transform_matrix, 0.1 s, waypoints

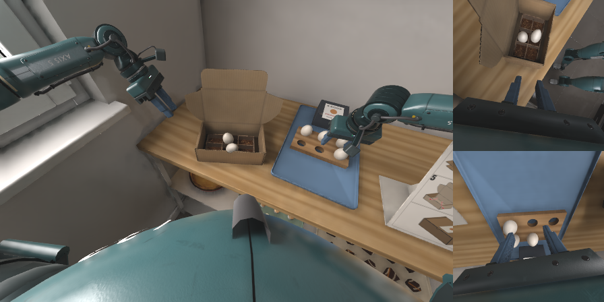R 507 -310 957, 34 -7 -94, 22 98 0, 58. L 523 231 1038, 2 -47 -88, -100 -4 0, 30. Base. Head 6 50. Camera 106 8 1357, 64 7 -77, 10 -99 0
right matrix: -0.916 0.216 0.338 0.507 0.203 0.976 -0.075 -0.310 -0.346 0.000 -0.938 0.957; gripper: 0.058
left matrix: 0.031 -0.999 0.021 0.523 -0.884 -0.037 -0.467 0.231 0.467 -0.004 -0.884 1.038; gripper: 0.030
base: 0.000 0.000 0.000
head: 0.103 0.874

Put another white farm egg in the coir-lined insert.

right matrix: -0.906 0.256 0.337 0.505 0.240 0.967 -0.087 -0.364 -0.348 0.002 -0.938 0.948
left matrix: 0.021 -1.000 0.019 0.524 -0.886 -0.028 -0.463 0.231 0.463 -0.008 -0.886 1.038
head: 0.114 0.871
